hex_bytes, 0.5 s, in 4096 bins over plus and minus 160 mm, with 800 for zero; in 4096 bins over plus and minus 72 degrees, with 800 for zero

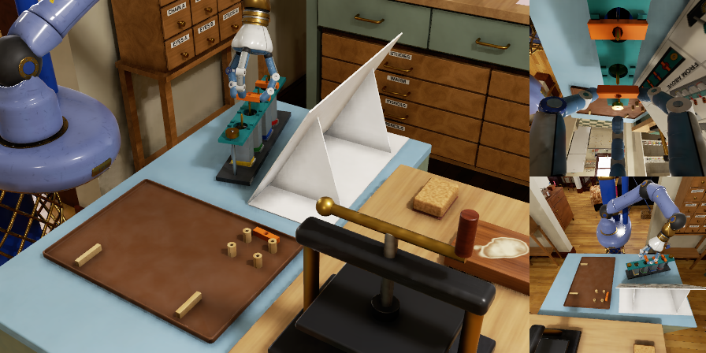R -64 691 1351, -16 87 -46, 69 -24 -68, 54, tips 0 -39 147, 33 20 147, -24 14 144. Base. Camera 1660, -2 56 83, 100 3 0

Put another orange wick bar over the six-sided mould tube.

82C7E48317EC819800BD28007E180083081480A7D981C80B800800800
